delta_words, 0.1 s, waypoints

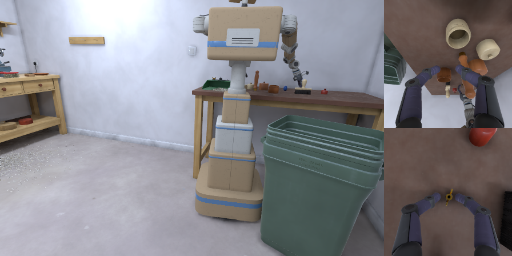R 970 240 1824, 44 89 -10, -21 0 -98, 29, tips 0 -24 146, 0 22 147. L 461 125 1813, 48 87 -11, 22 0 98, 31, tips 0 24 146, 0 -24 147. Base. Camera 1116, 1 32 95, 100 -2 0

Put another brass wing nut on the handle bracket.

R down 2 near 1 tipaway 0 close 8t500504500i500496500 L right 0 tipaway 0 close 1t500500500i500500500 B500500500
